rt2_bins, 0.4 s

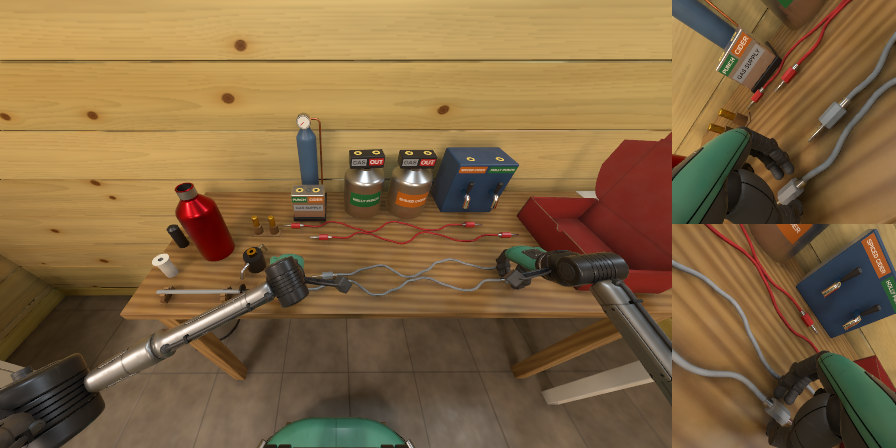R 455 -455 17, 1 -25 -97, 100 5 0, 26, tips 15 27 124, 23 67 125, 6 68 125, -10 40 66, -21 39 60. L 431 114 16, 0 23 -97, -100 -4 -1, 29, tips 15 -24 124, 23 -66 125, 6 -69 125, -10 -40 66, -22 -39 60. Base. Head 0 38. Camera 130 0 524, 72 0 -69, 0 -100 0

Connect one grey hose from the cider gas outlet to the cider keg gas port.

0 128 128 126 128 128 128 180 127 121 129 128 132 129 128 131 129 128 128 129 128 128 129 127 128 126 127 128 128 193 127 131 129 129 125 129 128 126 129 128 128 128 128 128 128 128 128 128 128 128
